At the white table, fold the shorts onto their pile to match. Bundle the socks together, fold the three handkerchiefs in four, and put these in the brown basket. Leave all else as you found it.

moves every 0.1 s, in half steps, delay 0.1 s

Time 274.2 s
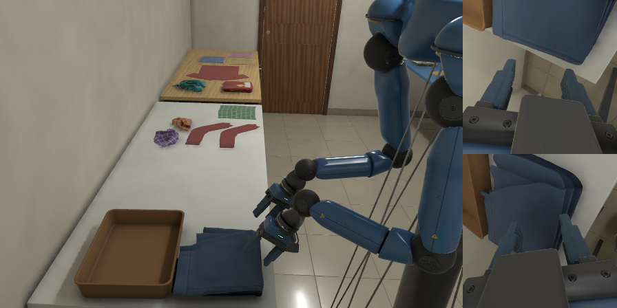C527 R531700530441581495575556535053e644644544 L521693471445583500583555496064e620648428

R479480513517474488503 L458460483497500484506
R479480513517474488500 L459460485499500485500
R479480513517474488503 L459462485499498485505
R481482513515476488500 L461464484499498484500
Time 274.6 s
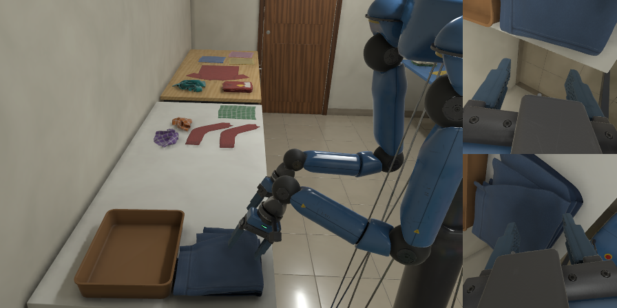C527 R526696533450586495570544557060e635646542 L512685468455589499589545496076e609649435

R483482512516478490500 L463464485497500486505
R485484512516478490500 L466464486498500488500
R485484512514478491505 L468468488498500488504
R485484512512482492500 L470470487498500488500
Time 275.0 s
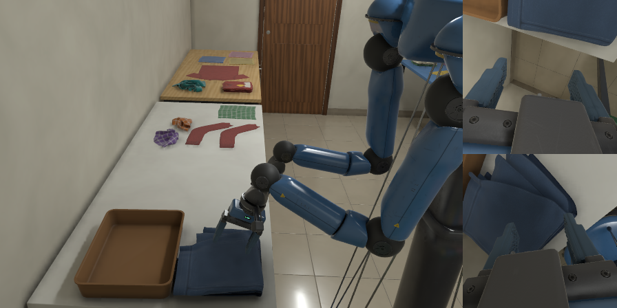C527 R522692536458591497561531573063e626648541 L504677465465594497594535496086e595647439

R487486511512484492500 L473472488498498488504
R488488508510482492500 L473474490499498490500
R488488508508484493500 L476476491499500492500
R493492504507492496500 L485484494501500496500
